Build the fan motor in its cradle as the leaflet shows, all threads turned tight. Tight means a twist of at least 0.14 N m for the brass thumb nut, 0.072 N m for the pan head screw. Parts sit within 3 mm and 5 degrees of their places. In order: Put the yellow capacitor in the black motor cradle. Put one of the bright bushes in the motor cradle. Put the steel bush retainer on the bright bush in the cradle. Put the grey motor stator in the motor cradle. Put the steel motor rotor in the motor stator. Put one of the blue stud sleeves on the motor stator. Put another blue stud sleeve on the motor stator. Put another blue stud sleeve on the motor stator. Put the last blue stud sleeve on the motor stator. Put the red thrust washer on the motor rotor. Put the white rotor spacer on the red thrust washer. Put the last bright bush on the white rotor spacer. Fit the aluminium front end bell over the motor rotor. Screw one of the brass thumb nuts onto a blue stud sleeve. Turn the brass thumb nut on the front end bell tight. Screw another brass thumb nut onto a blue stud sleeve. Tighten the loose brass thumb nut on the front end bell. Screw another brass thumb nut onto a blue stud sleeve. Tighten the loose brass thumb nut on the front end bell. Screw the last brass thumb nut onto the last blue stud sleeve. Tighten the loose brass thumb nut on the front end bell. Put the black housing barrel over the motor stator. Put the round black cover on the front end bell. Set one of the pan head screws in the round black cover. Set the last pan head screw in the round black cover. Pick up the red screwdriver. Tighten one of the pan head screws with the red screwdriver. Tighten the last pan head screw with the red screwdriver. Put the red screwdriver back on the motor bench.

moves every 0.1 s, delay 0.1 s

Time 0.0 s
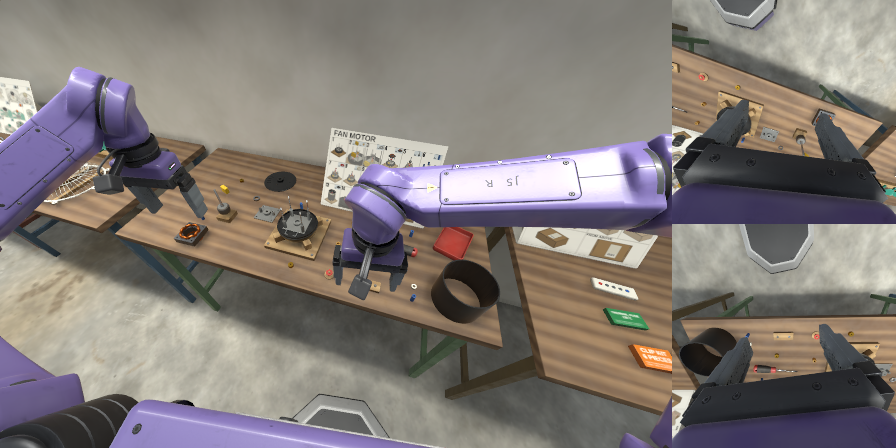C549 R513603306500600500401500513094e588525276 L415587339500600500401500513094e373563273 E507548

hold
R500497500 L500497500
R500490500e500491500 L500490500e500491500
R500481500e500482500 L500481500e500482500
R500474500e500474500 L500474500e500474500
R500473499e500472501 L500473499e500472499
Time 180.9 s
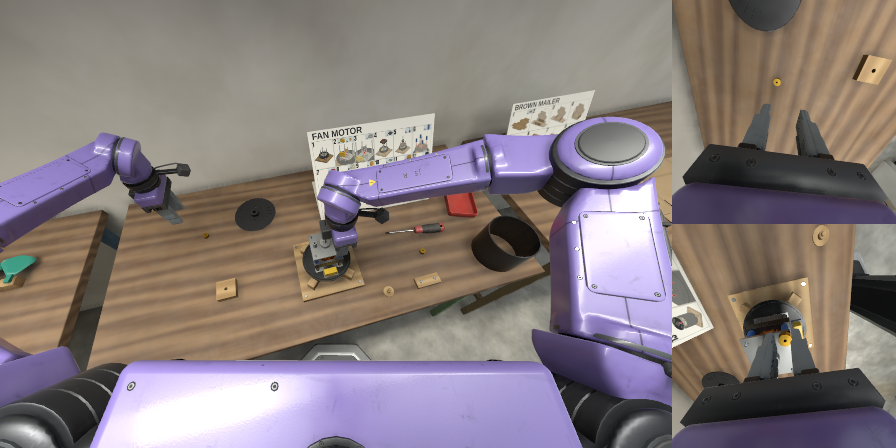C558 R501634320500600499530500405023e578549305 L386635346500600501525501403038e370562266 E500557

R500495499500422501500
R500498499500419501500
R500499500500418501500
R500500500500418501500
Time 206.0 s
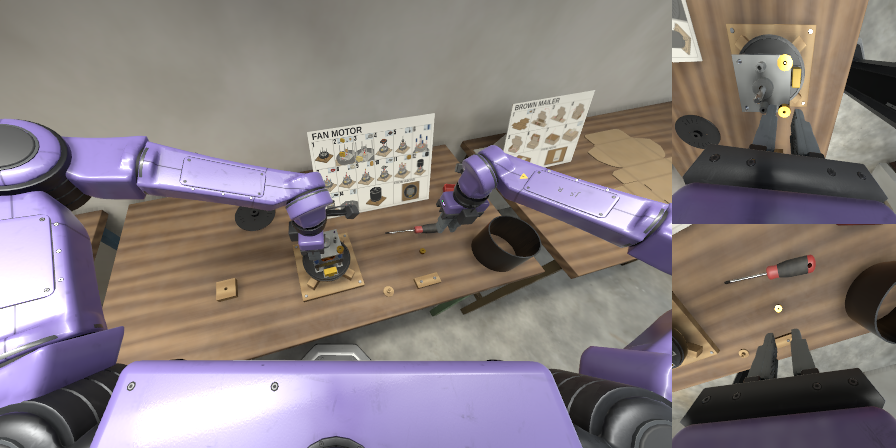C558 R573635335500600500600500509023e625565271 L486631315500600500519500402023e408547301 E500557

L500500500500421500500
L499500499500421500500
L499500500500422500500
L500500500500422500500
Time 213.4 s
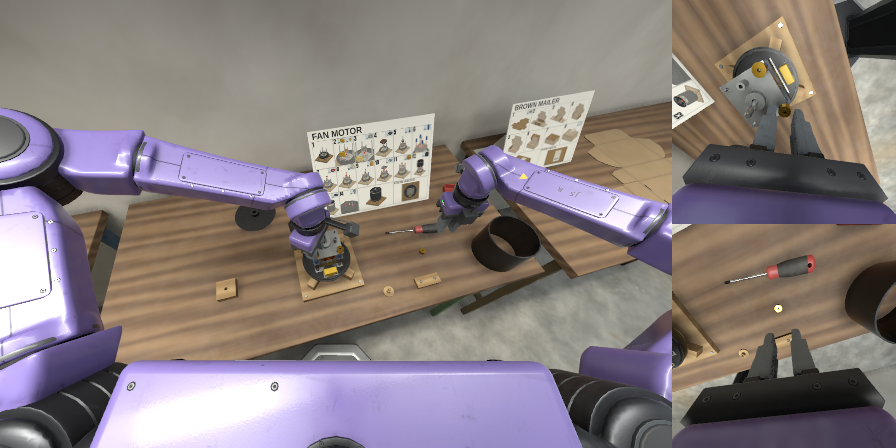C558 R573635335500600500600500509023e625565271 L486631315501600500468500405023e409544301 E500557

L499500500499421500500
L499500499500422501500
L500500499500422501500
L500500500500422501500
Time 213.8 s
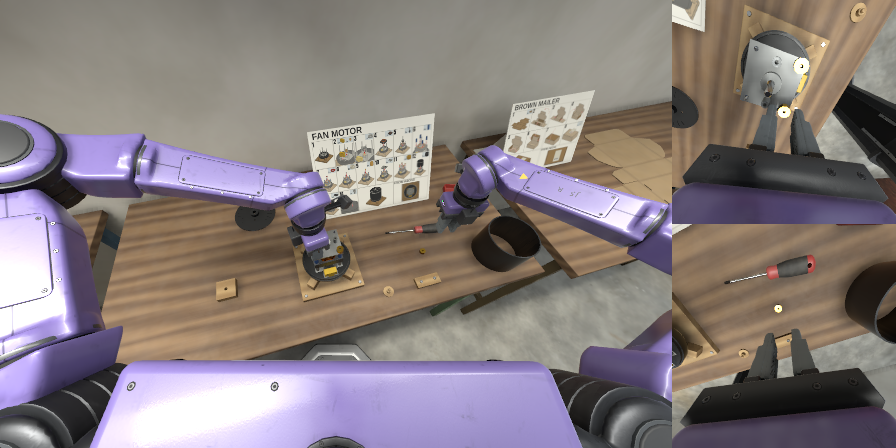C558 R573635335500600500600500509023e625565271 L486631315501600500548499412023e408546301 E500557

L501500500500422500500
L500500500499422500500
L500500500500422500500
L500500500499422500500
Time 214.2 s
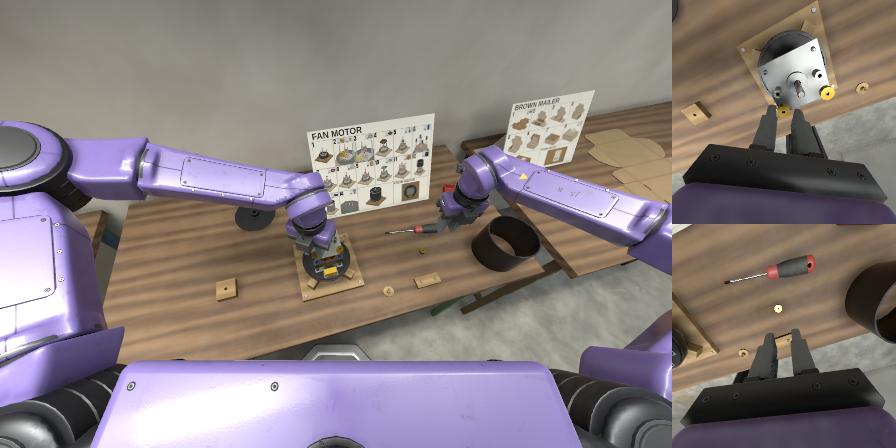C558 R573635335500600500600500509023e625565271 L486631315500600500597500475023e408548301 E500557

L499500500500422500500
L500500500500422500500
L500500499499421500500
L500500499499421500500
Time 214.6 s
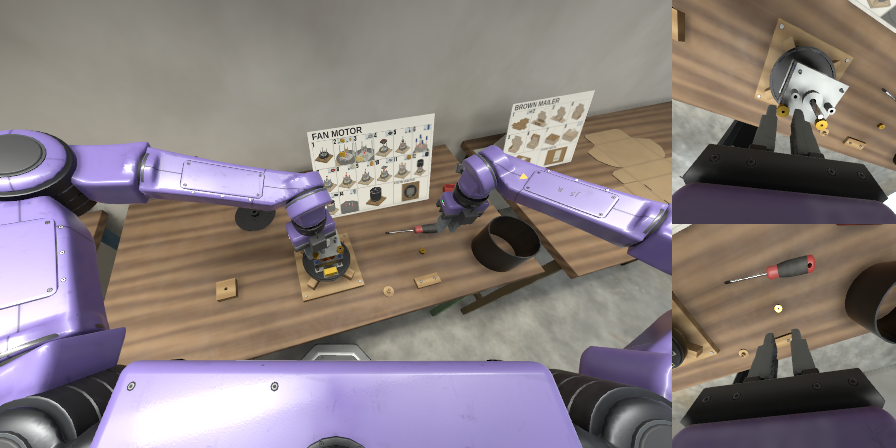C558 R573635335500600500600500509023e625565271 L486631315500600500584500554023e406551302 E500557

L500501500499422500500
L500510500499425501500
L500518500500432501500
L500518500500451501500
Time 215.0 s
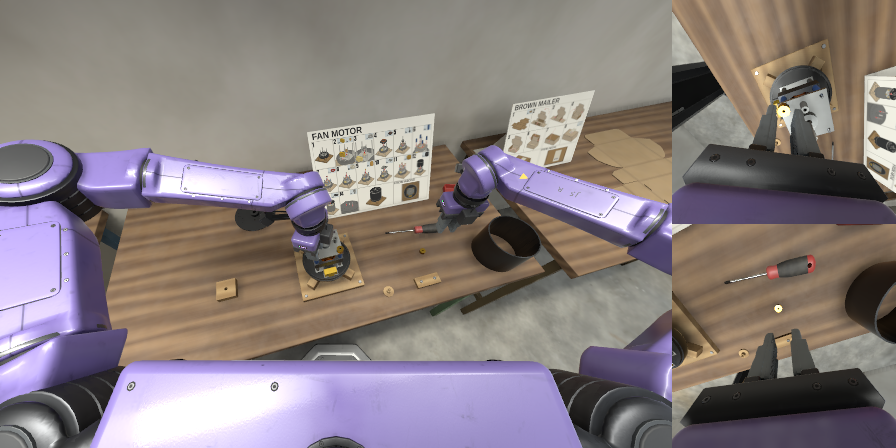C558 R573635335500600500600500509023e625565271 L486632315501600499518501598023e405555302 E500557

L500512500500471500500
hold
hold
hold
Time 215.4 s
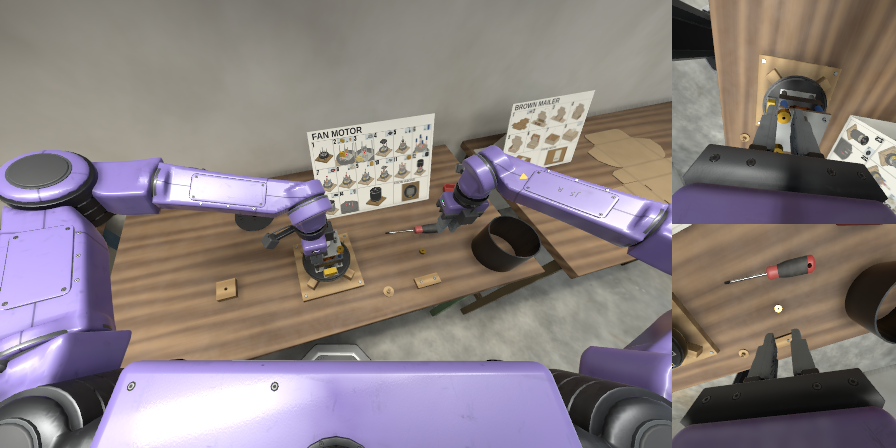C558 R573635335500600500600500509023e625565271 L486636315500600499476501597023e405559303 E500557

hold
L500500500500500500477
hold
hold
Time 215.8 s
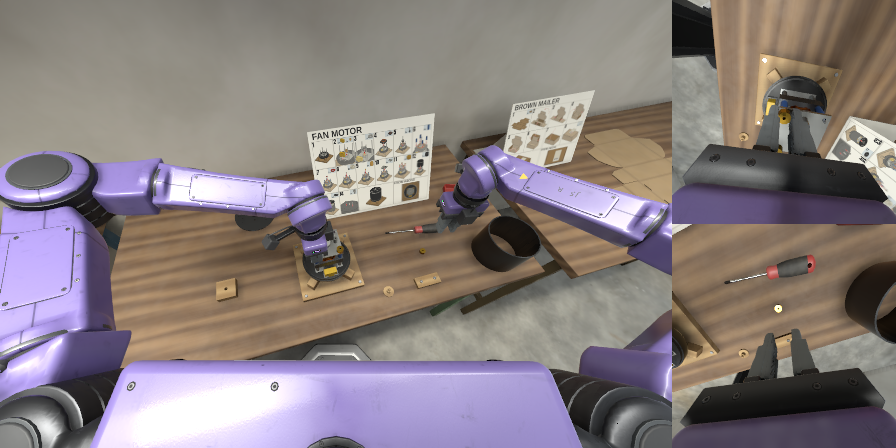C558 R573635335500600500600500509023e625565271 L486636315501600499475501597018e405559303 E500557

hold
L499500500500504500500
L499500500500524500500
L499500500500548500500
L500500500500567500500
L500499500501577500500
